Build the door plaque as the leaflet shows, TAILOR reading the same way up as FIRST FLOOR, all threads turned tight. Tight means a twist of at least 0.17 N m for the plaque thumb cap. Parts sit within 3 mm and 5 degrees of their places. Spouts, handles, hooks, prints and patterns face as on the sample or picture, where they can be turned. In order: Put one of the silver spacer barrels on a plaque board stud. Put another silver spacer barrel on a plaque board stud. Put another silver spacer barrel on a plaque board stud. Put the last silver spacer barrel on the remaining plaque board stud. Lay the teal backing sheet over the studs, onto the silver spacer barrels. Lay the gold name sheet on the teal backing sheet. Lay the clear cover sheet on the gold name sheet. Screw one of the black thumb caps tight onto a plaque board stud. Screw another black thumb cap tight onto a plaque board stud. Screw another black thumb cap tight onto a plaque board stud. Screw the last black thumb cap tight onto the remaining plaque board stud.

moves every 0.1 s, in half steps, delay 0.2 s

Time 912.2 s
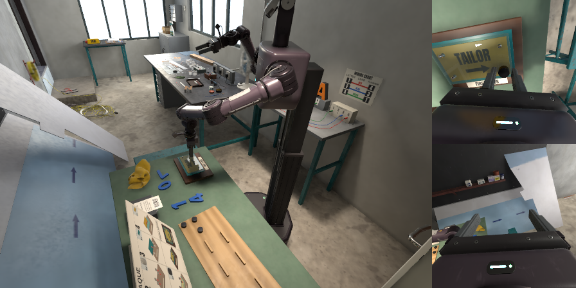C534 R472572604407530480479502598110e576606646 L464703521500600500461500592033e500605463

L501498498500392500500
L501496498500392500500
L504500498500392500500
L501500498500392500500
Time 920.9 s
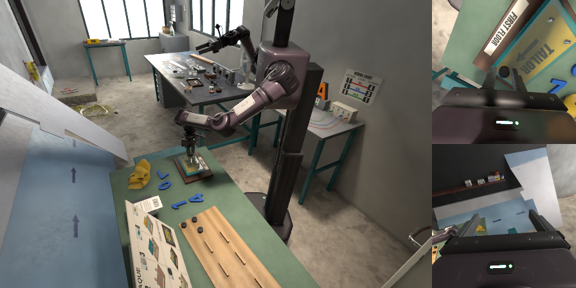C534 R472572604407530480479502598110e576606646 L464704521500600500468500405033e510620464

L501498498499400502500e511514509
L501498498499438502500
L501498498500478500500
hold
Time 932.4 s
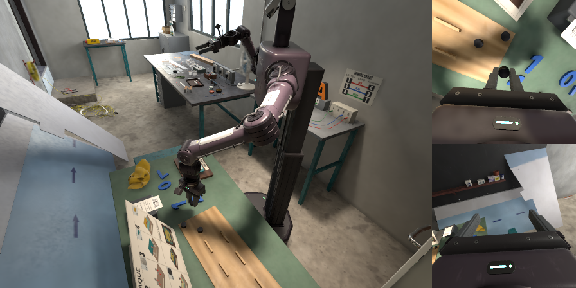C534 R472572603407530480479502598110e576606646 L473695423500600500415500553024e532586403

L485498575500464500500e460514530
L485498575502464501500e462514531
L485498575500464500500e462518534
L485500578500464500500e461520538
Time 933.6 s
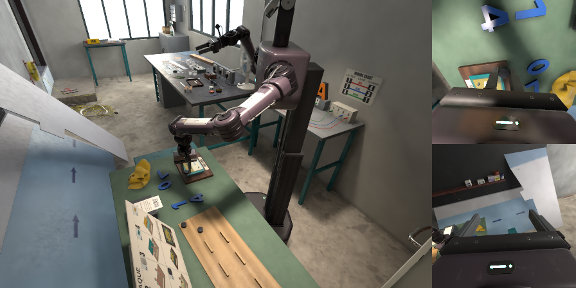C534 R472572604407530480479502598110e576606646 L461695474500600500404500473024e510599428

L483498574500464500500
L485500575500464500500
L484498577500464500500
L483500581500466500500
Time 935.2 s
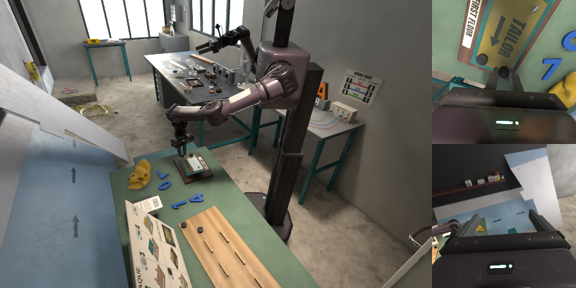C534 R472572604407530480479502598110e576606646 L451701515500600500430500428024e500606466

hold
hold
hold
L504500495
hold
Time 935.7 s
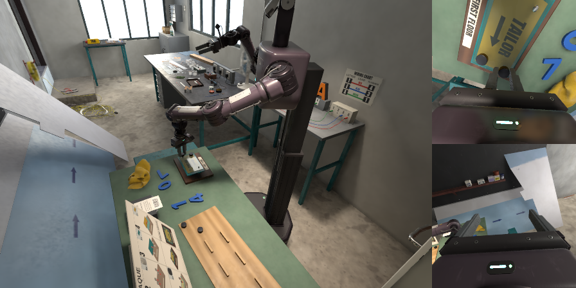C534 R472572604407530480479502598110e576606646 L451701515500600500430500428024e500606466

hold
hold
L505500497
L505502497
L504504495
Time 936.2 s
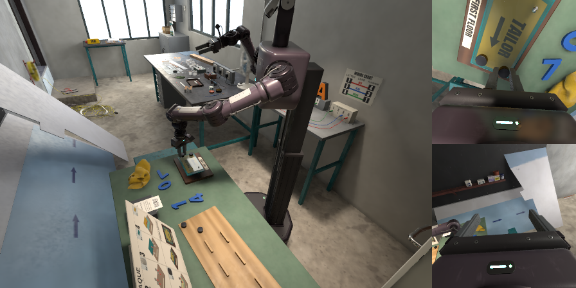C534 R472572604407530480479502598110e576606646 L452701515500600500430500428024e500606465

hold
L504502498
L504504498
L504504498
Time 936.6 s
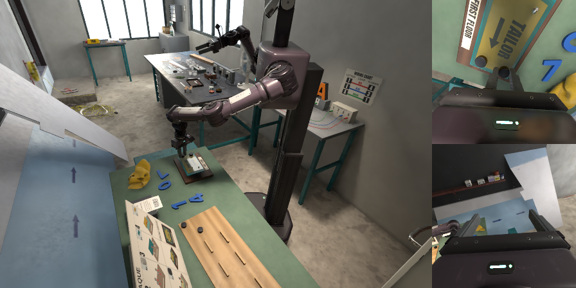C534 R472572604407530480479502598110e576606646 L452702515500600500430500428024e501606465

L503506497
L503508497
L503510497
hold
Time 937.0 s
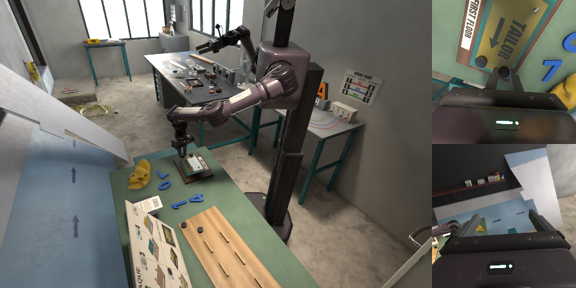C534 R473572604407530480479502598110e576606646 L452702515500600500430500428024e501606465

hold
L503498497e493492505
L503490497e493488499
L503486497e496494499
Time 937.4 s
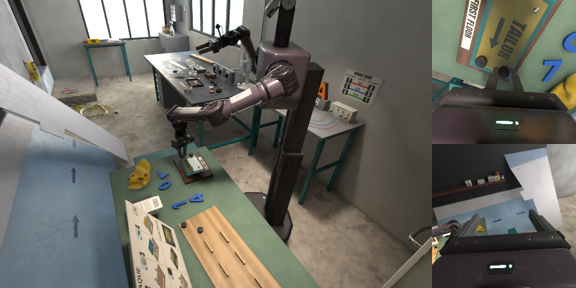C534 R472572604407530480479502598110e576606646 L452702515500600500430500428024e500606466

L504490498
hold
hold
hold
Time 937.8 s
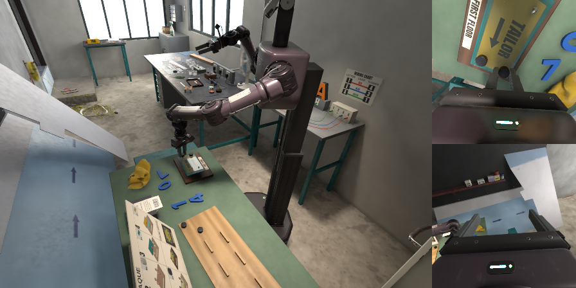C534 R472572604407530480479502598110e576606646 L452701515500600500430500428024e500605464

hold
hold
hold
hold
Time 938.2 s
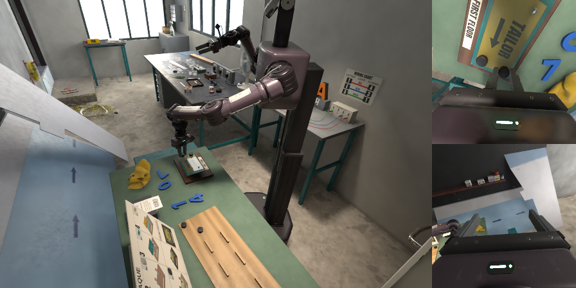C534 R472572604407530480479502598110e576606646 L452701515500600500430500428024e500605465

L501502498
L500504500
L502504501
L501504498
L503504497
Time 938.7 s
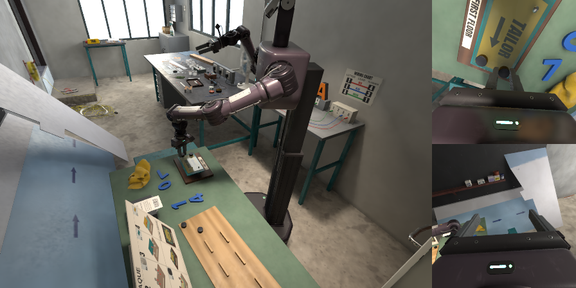C534 R472572604407530480479502598110e576606646 L452702515500600500430500428024e500605466

L503502497
L503502497
L503504497
L501504498
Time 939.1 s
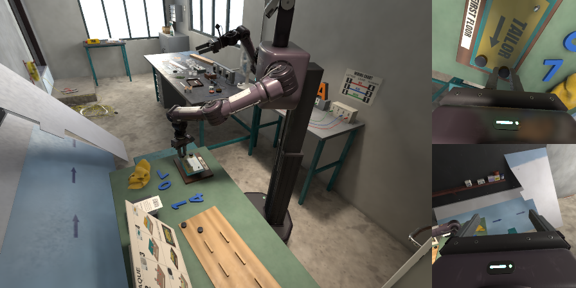C534 R472572604407530480479502598110e576606646 L452703515500600500430500428024e500606466

L501504498
hold
hold
hold
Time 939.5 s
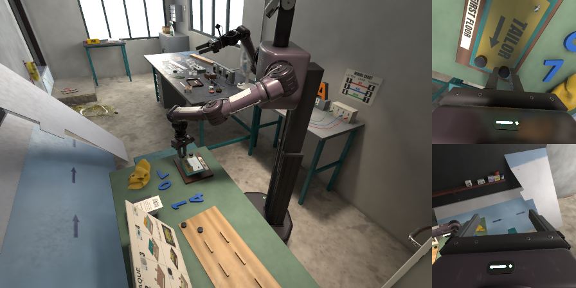C534 R473572604407530480479502598110e576606646 L452703515500600500430500428024e500606467

L501504498500544500500
L503504500500588500500
L503504500500604500500
L503504500500606500500
L503504500500608500500
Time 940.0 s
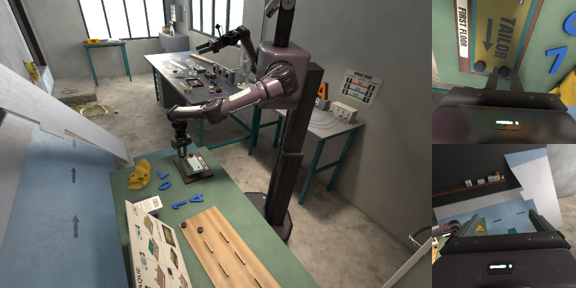C534 R472572604407530480479502598110e576606646 L452703515500600500407500463024e499603467

L504502498500608500500
L504502498500606500500
L504502498500606500500e490474515
L504502498500608500500
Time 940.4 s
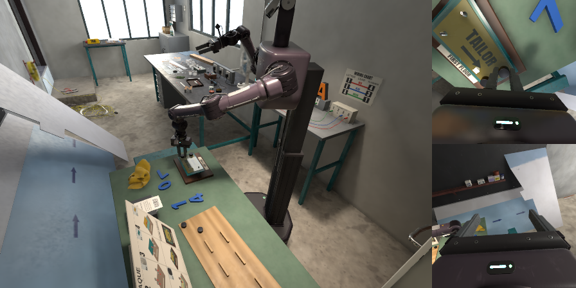C534 R472572604407530480479502598110e576606646 L452703515500600500409500541024e497599468

L504502498500608500500
L504502498500606500500
L504502498500606500500
L504502498500608500500
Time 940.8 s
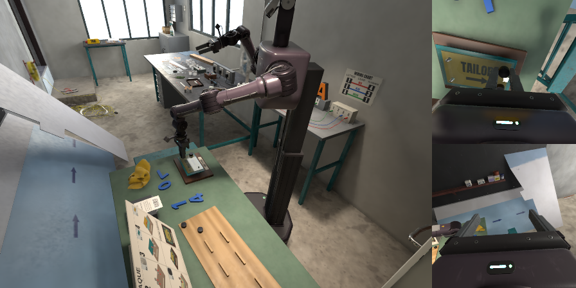C534 R472572604407530480479502598110e576606646 L452703515500600500466500594024e495593470

L504500498500608500500
L504500498500606500500e497490513
L504500498500606500500e499500507
L503500497500606500500e501504506
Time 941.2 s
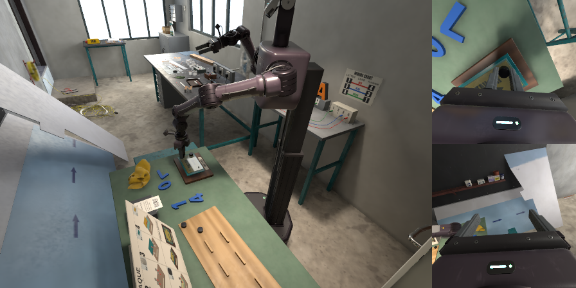C534 R472572604407530480479502598110e576606646 L452703515500600500544500590024e494588472

L503500497500606500500e502504504
L503500497500606500500e502506504
L503500497500598500510e502504504
L503500497500560500509
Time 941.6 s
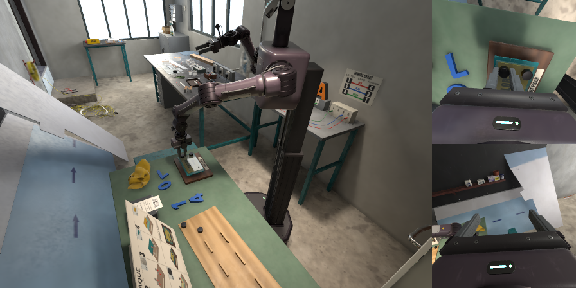C534 R472572604407530480479502598110e576606646 L452703515500600500595500531024e494588472

L503500497500522500500
hold
hold
hold
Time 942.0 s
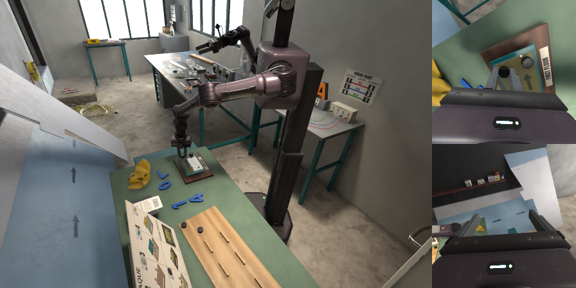C534 R472572604407530480479502598110e576606646 L452703515500600500600500494031e494588472

hold
L503496500
L503496500500492500500
L501498498500454500500
L503500497500414500500
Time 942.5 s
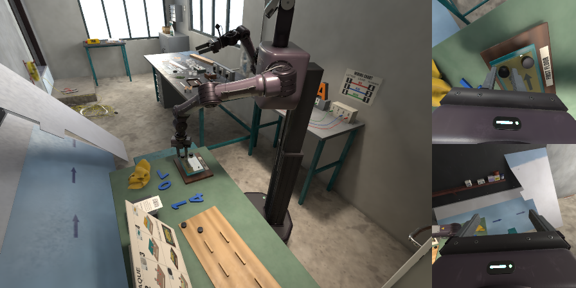C534 R472572604407530480479502598110e576606646 L452703515500600500600500495033e494588472

L503500497500396500500
L503498497500392500500
L503498497500392500500
L503498497500392500500
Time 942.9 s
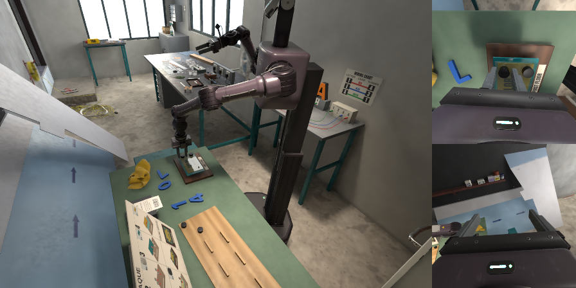C534 R472572604407530480479502598110e576606646 L452703515500600500583500555033e495594470

L503498500500392500500
L503498500499392502500
L504500498499392502500
L503500497500392500500
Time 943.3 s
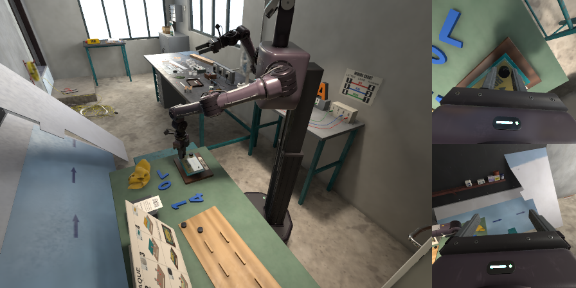C534 R472572604407530480479502598110e576606646 L451703515500600500516500599033e497599468

L503498497500392500500
L504498498500392500500
L501498498502392501500
L503498497500392500500
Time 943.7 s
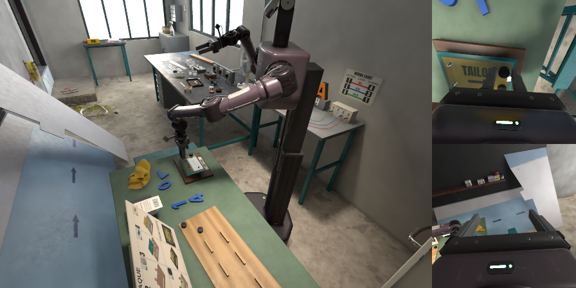C534 R472572604407530480479502598110e576606646 L452703515500600500439500579033e499604467

L504498498500394500500
L503498500499394502500
L501498498500392500500
L504500498500392500500
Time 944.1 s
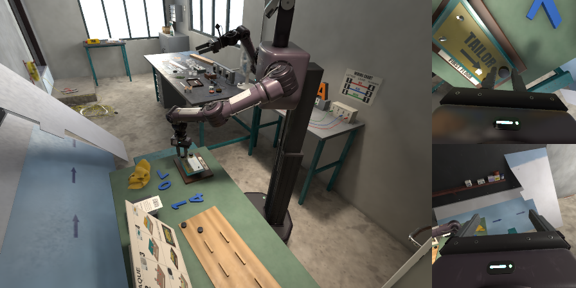C534 R472572604407530480479502598110e576606646 L452703515500600500400500509033e502609466

L503500497500392500500
L504498498500392500500
L504498498500392500500
L503498500500392500500
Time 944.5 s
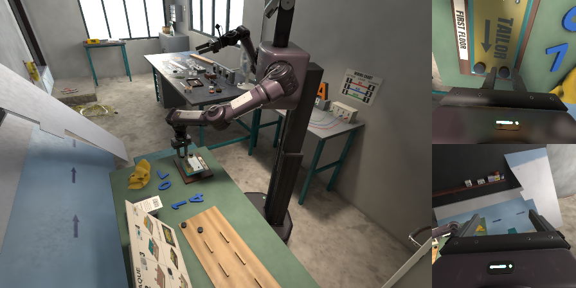C534 R472572604407530480479502598110e576606646 L452703515500600500425500433033e505613467

L501498498500392500500
L501498498499392502500e509510505
L503498497499392502500
L501498498502392501500
